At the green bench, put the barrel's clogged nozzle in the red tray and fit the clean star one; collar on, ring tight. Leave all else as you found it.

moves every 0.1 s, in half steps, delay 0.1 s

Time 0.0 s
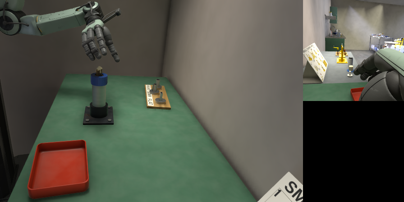C524 R470552453551574457475465410115t519487648i527625649m505626650r484626645e361540505

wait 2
Ri501500500m501500500r500488501
Ri502500500m502500500r500451492
Ri503500500m502500500r502430465
Rm502500500r503440438
Rr504472445
hold
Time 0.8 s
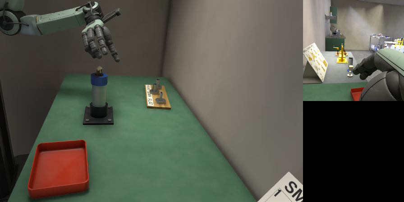C524 R470552453551574457475465410115t519487647i530625649m507626650r485554611e361540505

Rr500500491
Ri500499500
R496498501500498502500t500504501i500494501m500496500
R493494504504496507500t500507501i500491501m500493500r500500499
R485492507507492513500t500510501i500489500m500490500
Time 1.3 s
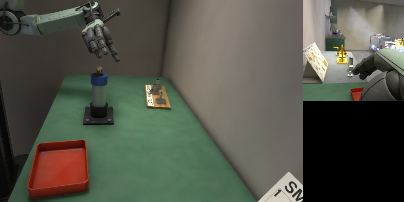C524 R470552453550575458477465409114t520489648i530621650m508624650r487548580e360540505

R476490512510486518500t500510500i500489500m500489500
R468492513511484522500t500510500i500491500m500489500
R467492516512484524500t500505500i500496500m500495500
R469492515512482526500t500505500i500497500m500495500
R469492515514482528500t500505500m500498500
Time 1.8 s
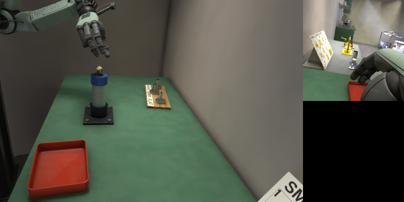C524 R462550457539588473496472404086t520503649i530607650m508609650r487548580e356540506

R469494515514484526500t500519500i500492500m500491499r500500497
R469496515512484526500t500501500i501500500m500498500r499500500
R469498515512484526500t500497500r500500501
R471498515512484524500i500504500
R478498513511486520500
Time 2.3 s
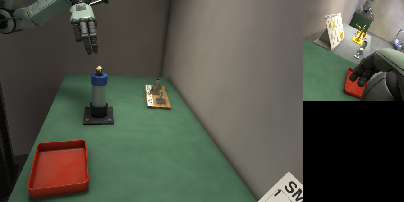C524 R452550462519598489517486402078t520508649i531605650m508605650r486548579e357540507

R485500507507492513500
R493502504504496507500
hold
hold
R502500500
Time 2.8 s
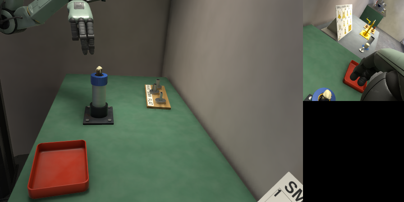C524 R449550464511599495524492403080t520507649i530606650m508605650r487548580e358540507

R512506497500500502500t500502500m500499500
R523516493503502505500t500507500i500497500m500496500r500500498
R539532489506504509500t500501500i500499500m500499500r499500500
R548544487507504511500r500500501
R541550489505502511500r500500501
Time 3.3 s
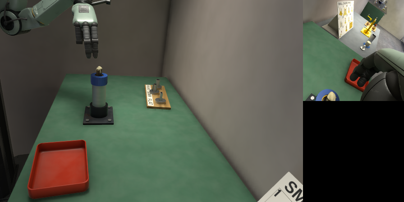C524 R455555463506600498522496403075t520510649i530604650m508603650r486548579e368541506

R525546492504502509500
R510530498
R500514500
R498504500500500500500
hold
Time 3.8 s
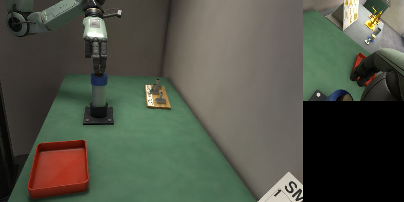C524 R459564461500600500521500402077t519508649i530605650m508604650r487548580e371541505

hold
hold
R500506500500506500500i500499500
R500512502500512500500
R500518502500520500500
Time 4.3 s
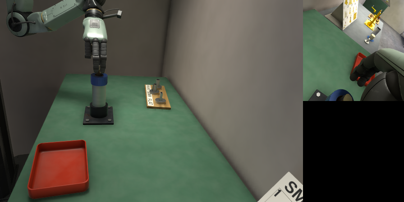C524 R459564461500600500519500402077t519508649i530605650m508604650r487548580e372541505

R500524502500526500500
R500530502500530500500
R500532500498532500500
R500530500500530500500
R500526500500528500500t500501500i500499500m500498500
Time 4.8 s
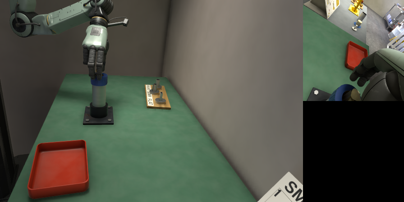C524 R459571462500600500494500400077t519508649i530604650m508604650r487548580e376541504

R500520500500522500500t500505500i500495500m500495500
R500514500500514500500t500508500i500492500m500492500
R500506500t500510500i500490500m500490500
Rt500510500i500489500m500489500
Rt500510500i500494500m500494500
